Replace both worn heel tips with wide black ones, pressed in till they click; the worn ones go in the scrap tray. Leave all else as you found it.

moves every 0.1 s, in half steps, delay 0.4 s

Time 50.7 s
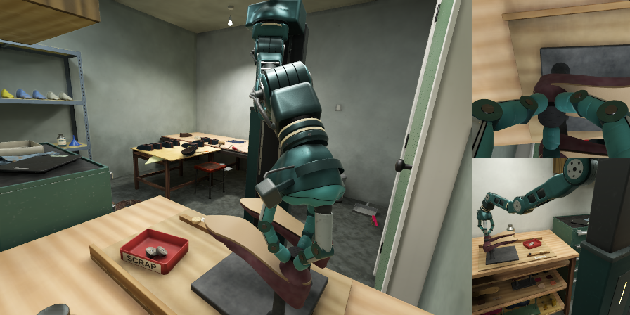C514 R524549317500600500467500594023t500485651i513507652m473515653e523492400

Rt500484501i516509500m491505500
Ri510506501m495503500
Ri504502500m499500500
Rm502499500
R500496503m504498500
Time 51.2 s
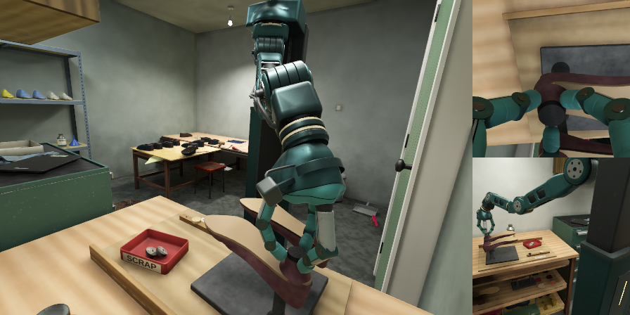C514 R525549317500600500467500594050t500469652i526515652m466520653e523492400

R500476503m504498500
R501458507497500500500t500498500i502501500
R499446517487500501500m502499500
R500448530480500502500
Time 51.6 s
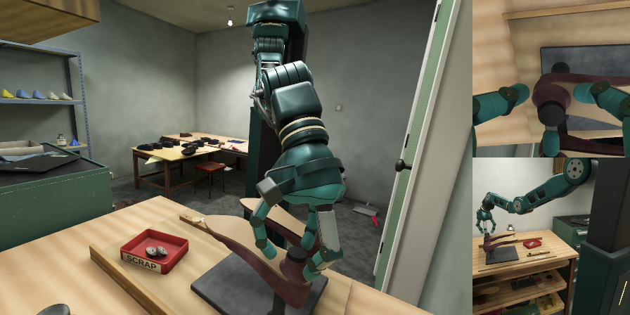C514 R524549317500600500467500594055t500466652i529517652m466520653e523493400

R502450537473500501500
R502452540470500500500
R500456538473500501500
R500460533479500501500
